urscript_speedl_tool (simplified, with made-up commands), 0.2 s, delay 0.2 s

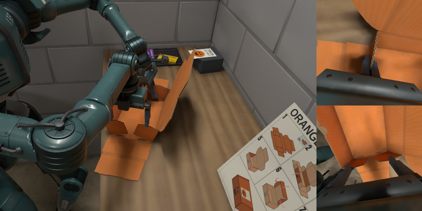R -73 569 585, 1 100 0, 98 -1 -20, 109. L 10 630 794, 34 93 -11, -27 -2 -96, 2. Base. Camera 660, 3 65 76, 100 -4 0

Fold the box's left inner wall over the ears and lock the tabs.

right: speedl(in_tool([-0.002, -0.006, 0.024, 0.01, 0.01, -0.01]), a=5)
right: rq_move(24)
left: speedl(in_tool([0.006, 0.000, -0.009, 0.00, 0.05, 0.00]), a=5)
left: rq_move(231)
set_base([0.000, 0.000, 0.00])
